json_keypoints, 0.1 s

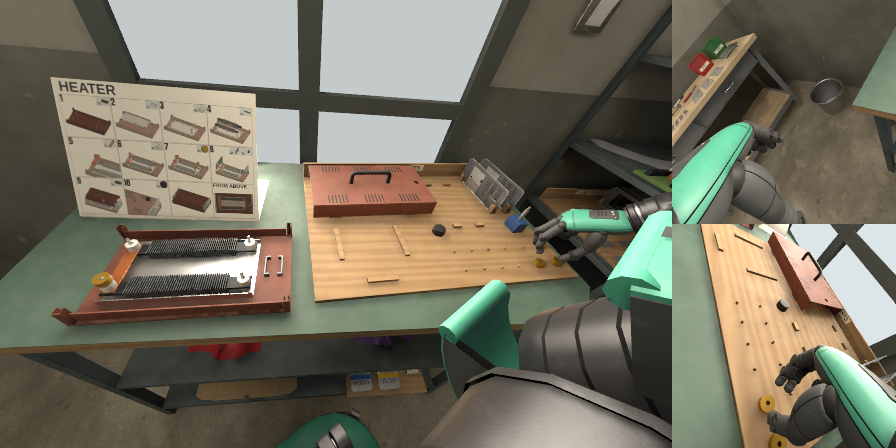R 119 -697 61, 0 0 -100, 95 32 0, 30, tips 15 24 124, 23 69 125, 6 69 125, -10 40 66, -21 39 59. L 377 424 166, -1 0 -100, -85 -52 1, 96, tips 15 12 123, 21 -106 124, 4 -106 125, -13 -107 122, -28 -104 102. Base. Head -35 37. Camera 139 -50 449, 55 -46 -69, -57 -82 9
{"right": {"points": [119.3, -696.5, 181.1, 95.2, -704.8, 61.2, 142.4, -688.9, 60.9], "thumb": [14.9, 24.4, 124.0], "index": [23.3, 69.4, 125.1], "middle": [6.4, 69.2, 125.1], "ring": [-9.6, 40.5, 65.7], "little": [-21.0, 38.7, 59.4]}, "left": {"points": [378.7, 423.5, 286.2, 327.9, 393.6, 166.6, 426.7, 454.4, 165.7], "thumb": [15.0, 12.0, 123.1], "index": [21.1, -105.7, 124.2], "middle": [4.0, -106.2, 125.3], "ring": [-12.5, -106.9, 121.6], "little": [-28.1, -104.4, 102.2]}, "base": [0.0, 0.0, 0.000], "head": [-0.614, 0.643]}

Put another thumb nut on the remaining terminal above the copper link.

{"right": {"points": [119.5, -696.4, 166.8, 95.2, -704.9, 46.9, 142.5, -689.0, 46.6], "thumb": [15.1, 24.3, 124.0], "middle": [6.3, 69.6, 125.1], "little": [-20.7, 38.6, 59.5]}, "left": {"points": [378.9, 423.3, 286.2, 328.1, 393.4, 166.7, 426.9, 454.2, 165.8]}, "base": [0.1, -0.1, 0.000]}
